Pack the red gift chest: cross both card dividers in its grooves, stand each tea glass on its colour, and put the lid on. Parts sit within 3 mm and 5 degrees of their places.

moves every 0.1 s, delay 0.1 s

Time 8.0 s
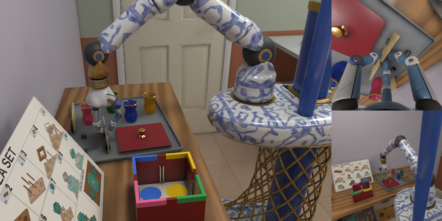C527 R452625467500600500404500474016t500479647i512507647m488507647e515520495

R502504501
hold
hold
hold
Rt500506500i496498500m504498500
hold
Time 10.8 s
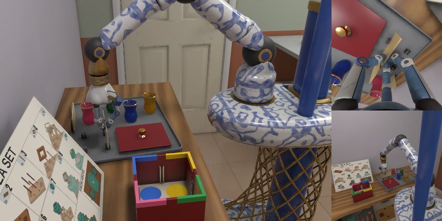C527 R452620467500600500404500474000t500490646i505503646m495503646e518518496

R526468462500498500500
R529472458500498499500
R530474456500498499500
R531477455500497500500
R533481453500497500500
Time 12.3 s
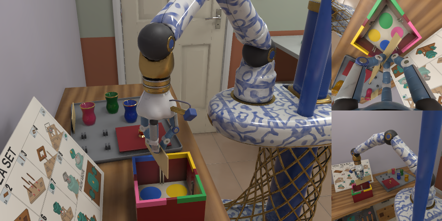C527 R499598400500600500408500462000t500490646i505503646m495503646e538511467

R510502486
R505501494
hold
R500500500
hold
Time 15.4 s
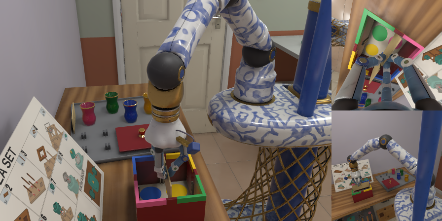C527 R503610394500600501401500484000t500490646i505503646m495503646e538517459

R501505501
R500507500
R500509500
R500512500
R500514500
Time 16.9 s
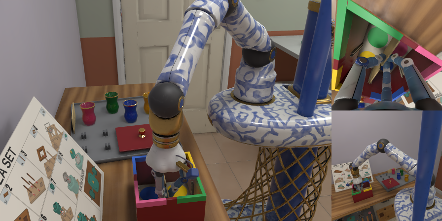C527 R503627394500600501401500485000t500490646i505503646m495503646e535523455

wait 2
Rt500493499i503502499m497502499
Rt500491498i507504501m493504501
Rt500491498
Rt500490499
Rt500496502m498501500
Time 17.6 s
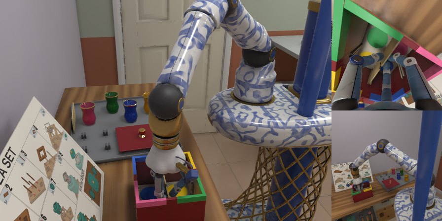C527 R503627394500600501401500485013t500481644i511506647m489506647e535523455

Rt500499503
hold
hold
Rt500501500
hold
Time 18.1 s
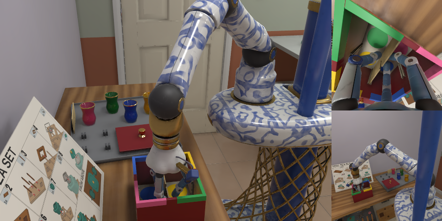C527 R503627394500600501401500485016t500478647i512507647m488507646e535523455

hold
hold
hold
hold
hold
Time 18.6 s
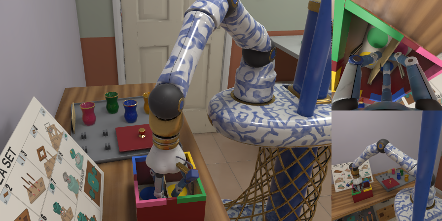C527 R503627394500600501401500485016t500479646i512507647m488507646e535523455

R499496500
R498491500
R498483500
R499475501
R497465504
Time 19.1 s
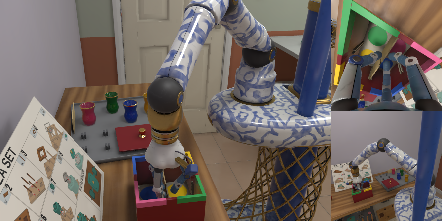C527 R503621394500600501401500484016t500479646i512507647m488507646e536521457

R492459511501500500500
R480463526502499501500
R470472540503499501500
R463481549503499502500
R461486550503499502500
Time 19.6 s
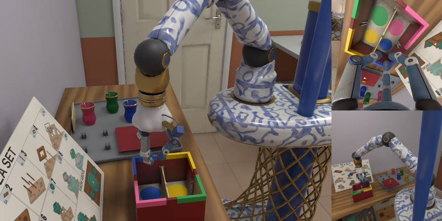C527 R491604409498600503401499483016t500479646i512507647m488507646e537512468

R461490551503499502500
R462492551504500502500e489496523
R462493552504500502500
R461495552504499502500
R460498551504499503500
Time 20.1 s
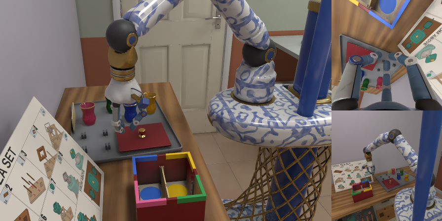C527 R470600435495599509402496482016t500479646i512507647m488507646e531509479

R461501551504499503500
R461503551504499503500
R461504552504499503500
R461506552504499503500
R462509551504499502500
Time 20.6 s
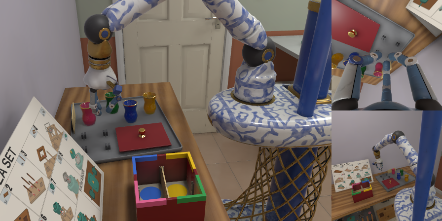C527 R450602462490598515402493480016t500479646i512507647m488507646e524513488

R462511550504499502500
R462513550504499503500
R462514550504499503500
R463515550504499503500
R463516548503499503500
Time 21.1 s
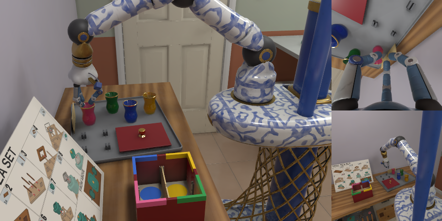C527 R431608486487597521403492478016t500479646i512507647m488507646e515521494

R465515545502499502500
R470513539502499502500
R476510532
R483507522
R489504514501500501500
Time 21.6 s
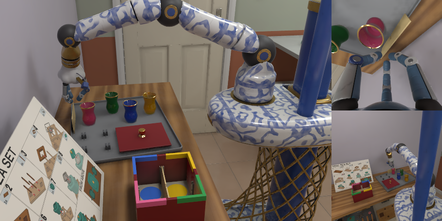C527 R415615507484596523403490476016t500479646i512507647m488507646e504539503

R495502506
hold
R500499500
hold
hold
hold
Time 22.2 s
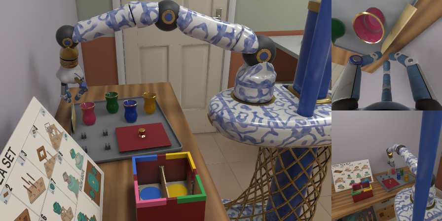C527 R414615509484596524403490476016t500479646i512507647m488507646e503541503

hold
R499505500
R497510501
R496514503
R497516504
R498516504
R499514504
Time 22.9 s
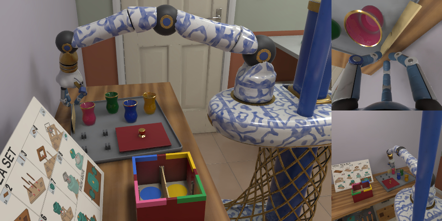C527 R412622510484596524403490476016t500479646i512507647m488507646e501546503

R499511503
R499507502
R500504501
hold
hold
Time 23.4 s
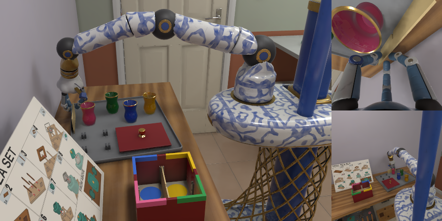C527 R412626512484596524403490476016t500479646i512507647m488507646e501548504

hold
R502500500t500505500i495497500m504498500
R504500501
R505499501t500505500i495497499m504498500
R505499501t500505500i495497499m504497500
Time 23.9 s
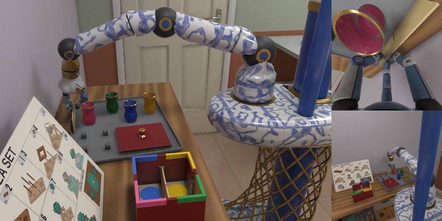C527 R413626512484596524403490476008t500483646i508505647m491505647e501546504

Rt500505500m504497500
Rt500505500m504498500
Rt500504498i493496496m507496496
Rt500514492i481489486m519489486
Rt500522485i471483474m529484474
